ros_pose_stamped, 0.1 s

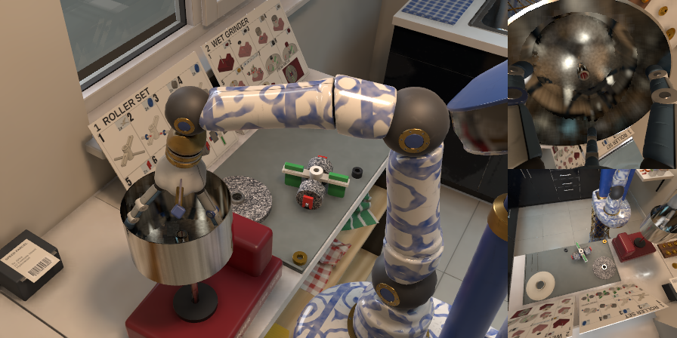R 461 138 1209, 21 1 -98, 97 9 21, 142, tips 0 -94 138, 75 47 144, -74 41 145. Base. Camera -43 658 1961, 40 -62 -67, -84 -55 1
pose: {position: {x: 0.4609, y: 0.1384, z: 1.2093}, orientation: {x: 0.670, y: 0.735, z: 0.075, w: 0.077}}
gripper: {position: 0.1421}
thumb: {thumb_x: 0.0000, thumb_y: -0.0936, thumb_z: 0.1384}
index: {index_x: 0.0746, index_y: 0.0470, index_z: 0.1438}
middle: {middle_x: -0.0736, middle_y: 0.0414, middle_z: 0.1454}
base: {forward: 0.0000, left: 0.0000, turn_left: 0.000}

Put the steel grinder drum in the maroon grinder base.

pose: {position: {x: 0.4383, y: 0.1417, z: 1.2011}, orientation: {x: 0.670, y: 0.736, z: 0.070, w: 0.073}}
thumb: {thumb_x: 0.0000, thumb_y: -0.1316, thumb_z: 0.0979}
index: {index_x: 0.1153, index_y: 0.0749, index_z: 0.0886}
middle: {middle_x: -0.1146, middle_y: 0.0760, middle_z: 0.0883}
